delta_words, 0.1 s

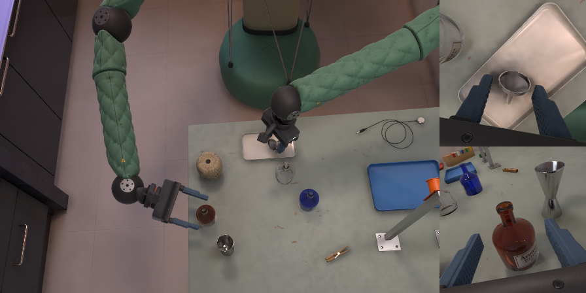R -155 1144 319, 92 27 -27, -28 1 -96, 76. L 67 1167 535, -12 99 -7, -57 -1 82, 50. Camera 1998, -8 91 41, 100 9 0

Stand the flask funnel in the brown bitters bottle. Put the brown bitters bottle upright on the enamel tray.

R right 18 down 14 near 4 tipaway 0 L left 3 down 6 near 1 tipaway 0
